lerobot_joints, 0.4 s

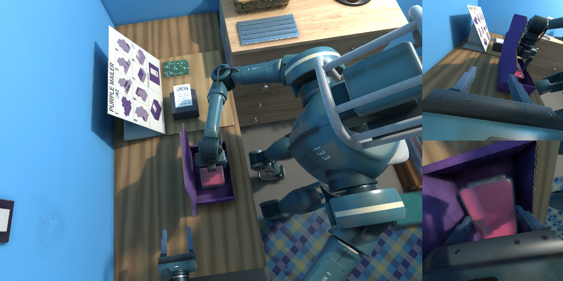R joints 63 24 -75 103 -114 93 -15, 418 -38 851, 3 8 -100, -100 2 -3, 95. L joints 77 45 -91 58 -14 75 -101, 562 191 970, -1 -96 -26, -100 1 0, 70. Torso joints 378. Base. Camera 407 212 1822, -1 -35 -94, -99 15 -5
{"right_j1.pos": 62.7, "right_j2.pos": 23.8, "right_j3.pos": -75.1, "right_j4.pos": 102.7, "right_j5.pos": -114.2, "right_j6.pos": 93.1, "right_j7.pos": -15.0, "right_grip.pos": 87, "left_j1.pos": 76.8, "left_j2.pos": 45.3, "left_j3.pos": -91.4, "left_j4.pos": 57.5, "left_j5.pos": -14.5, "left_j6.pos": 74.9, "left_j7.pos": -101.1, "left_grip.pos": 64, "t1.pos": 377.7, "forward.pos": 0.0, "left.pos": 0.0, "turn_left.pos": 0.0}

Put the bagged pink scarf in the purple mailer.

{"right_j1.pos": 59.9, "right_j2.pos": 23.8, "right_j3.pos": -77.3, "right_j4.pos": 100.3, "right_j5.pos": -117.5, "right_j6.pos": 89.1, "right_j7.pos": -16.4, "right_grip.pos": 100, "left_j1.pos": 76.8, "left_j2.pos": 45.3, "left_j3.pos": -91.4, "left_j4.pos": 57.5, "left_j5.pos": -14.4, "left_j6.pos": 74.9, "left_j7.pos": -101.1, "left_grip.pos": 64, "t1.pos": 377.7, "forward.pos": -0.3, "left.pos": 0.2, "turn_left.pos": 0.0}
